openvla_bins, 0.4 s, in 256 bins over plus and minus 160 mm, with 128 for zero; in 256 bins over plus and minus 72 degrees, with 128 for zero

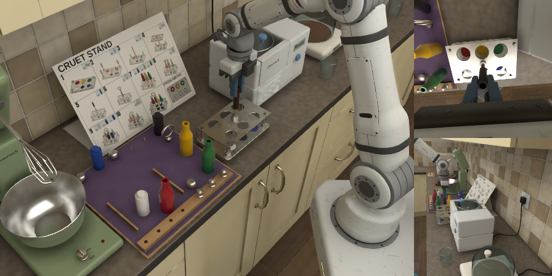R 87 -139 1316, 0 71 70, 68 -51 53, 17. Base. Camera 1011, 1 -71 -70

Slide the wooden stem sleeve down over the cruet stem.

128 143 142 128 128 128 28 128 128 128
